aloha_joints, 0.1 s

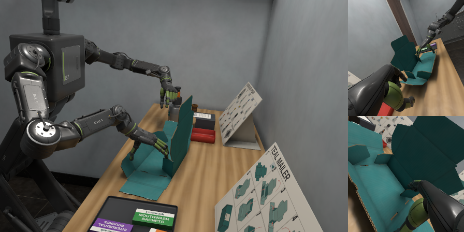R joints 43 45 -69 118 18 -64 58, 462 -111 866, 13 5 -99, 95 28 14, 96, tips 15 -21 118, 21 115 119, 3 115 120, -11 115 117, -28 113 96. L joints 43 69 -49 89 130 -59 -59, 458 281 964, -2 -42 -91, -50 79 -35, 29, tips 15 -16 124, 15 -77 125, 6 -44 74, -10 -41 66, -21 -40 60. Torso joints 456. Base. Camera 634 -1111 1394, -8 94 -32, 99 12 8
[0.746, 1.200, -0.854, 1.560, 2.277, -1.022, -1.033, 0.31, 0.015, -0.016, 0.124, 0.015, -0.077, 0.125, 0.006, -0.044, 0.074, -0.010, -0.041, 0.066, -0.021, -0.040, 0.060, 0.748, 0.777, -1.200, 2.058, 0.323, -1.118, 1.012, 1.00, 0.015, -0.021, 0.118, 0.021, 0.115, 0.119, 0.003, 0.115, 0.120, -0.011, 0.115, 0.117, -0.028, 0.113, 0.096, 0.456, 0.000, 0.000, 0.000]

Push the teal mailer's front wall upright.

[0.747, 1.198, -0.855, 1.558, 2.276, -1.023, -1.032, 0.31, 0.015, -0.016, 0.124, 0.015, -0.077, 0.125, 0.006, -0.044, 0.073, -0.010, -0.041, 0.066, -0.021, -0.040, 0.059, 0.761, 0.771, -1.203, 2.031, 0.371, -1.119, 0.991, 1.00, 0.016, -0.022, 0.118, 0.021, 0.115, 0.119, -0.001, 0.109, 0.122, -0.009, 0.116, 0.117, -0.028, 0.112, 0.096, 0.456, 0.000, 0.000, 0.000]
